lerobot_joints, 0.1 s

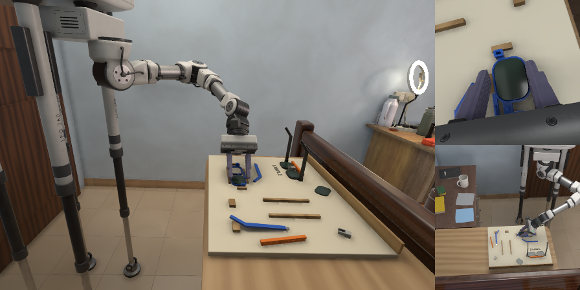R joints -57 92 106 117 73 37 35, 692 -147 35, 12 -66 -74, -99 -15 -2, 43. Torso joints 661. Base. Camera 677 -741 348, -9 93 -35, 99 11 6
{"j1.pos": -57.2, "j2.pos": 92.4, "j3.pos": 105.7, "j4.pos": 117.2, "j5.pos": 72.8, "j6.pos": 36.6, "j7.pos": 34.6, "grip.pos": 39, "t1.pos": 661.1, "forward.pos": 0.0, "left.pos": 0.0, "turn_left.pos": 0.0}

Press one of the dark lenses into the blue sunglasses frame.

{"j1.pos": -57.2, "j2.pos": 92.6, "j3.pos": 105.3, "j4.pos": 117.3, "j5.pos": 72.3, "j6.pos": 36.9, "j7.pos": 34.5, "grip.pos": 39, "t1.pos": 661.1, "forward.pos": -0.2, "left.pos": 0.0, "turn_left.pos": 0.0}
